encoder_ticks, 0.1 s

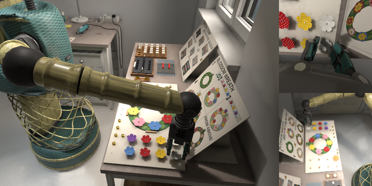R joints 117 42 43 69 -60 -73 -70, 901 -463 63, -1 1 -100, 99 -10 -1, 46. Torso joints 444. Camera 856 -939 694, -17 77 -61, 98 22 0
3380,2520,2537,2830,1370,1215,1253,46,444

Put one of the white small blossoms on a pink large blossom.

3374,2521,2534,2830,1370,1222,1251,46,444
